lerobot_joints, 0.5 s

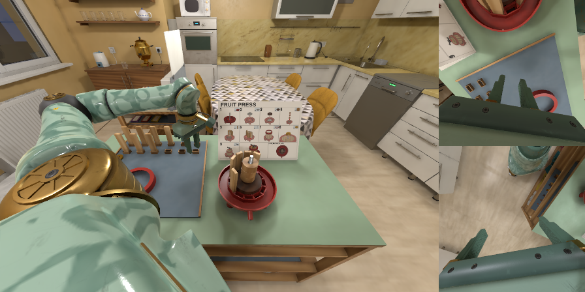R joints 133 59 -94 115 -112 133 -170, 390 -271 378, 0 0 -100, 0 100 0, 110. L joints 105 98 -95 122 -126 111 -91, 335 462 191, 0 -1 -100, -98 -20 0, 30. Torso joints 306. Base. Head 50 40. Camera 133 65 561, 49 59 -64, 76 -64 0
{"right_j1.pos": 132.5, "right_j2.pos": 58.9, "right_j3.pos": -93.5, "right_j4.pos": 115.1, "right_j5.pos": -111.7, "right_j6.pos": 133.4, "right_j7.pos": -169.9, "right_grip.pos": 100, "left_j1.pos": 104.5, "left_j2.pos": 97.9, "left_j3.pos": -94.6, "left_j4.pos": 121.9, "left_j5.pos": -125.7, "left_j6.pos": 111.3, "left_j7.pos": -90.6, "left_grip.pos": 27, "t1.pos": 305.6, "forward.pos": 0.0, "left.pos": 0.0, "turn_left.pos": 0.0, "pan.pos": 49.9, "tilt.pos": 40.0}

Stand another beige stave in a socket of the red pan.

{"right_j1.pos": 131.8, "right_j2.pos": 59.0, "right_j3.pos": -93.6, "right_j4.pos": 115.3, "right_j5.pos": -111.8, "right_j6.pos": 132.7, "right_j7.pos": -169.5, "right_grip.pos": 100, "left_j1.pos": 106.7, "left_j2.pos": 106.5, "left_j3.pos": -97.7, "left_j4.pos": 105.8, "left_j5.pos": -128.4, "left_j6.pos": 111.2, "left_j7.pos": -99.3, "left_grip.pos": 27, "t1.pos": 309.3, "forward.pos": 0.0, "left.pos": 0.0, "turn_left.pos": 0.0, "pan.pos": 49.8, "tilt.pos": 40.0}
